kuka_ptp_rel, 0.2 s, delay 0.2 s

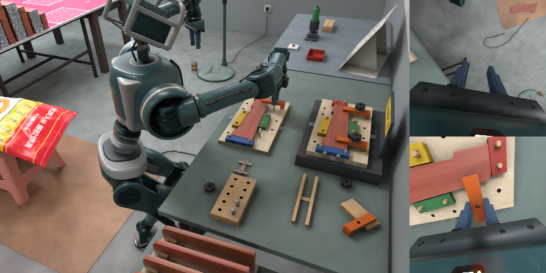R joints 101 8 -105 61 -74 84 -85, 560 -33 850, 0 1 -100, 71 71 1, 25. L joints 131 78 -103 111 -71 112 -134, 350 379 991, 0 0 -100, -17 98 0, 41. Torso joints 253. Base. Camera -154 -1099 1605, 27 75 -60, 93 -36 -3

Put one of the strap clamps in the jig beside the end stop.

R: PTP_REL {A1 -0.39, A2 -0.05, A3 -0.15, A4 -0.03, A5 -0.22, A6 -0.36, A7 0.02}
R: GRIP(1.3)
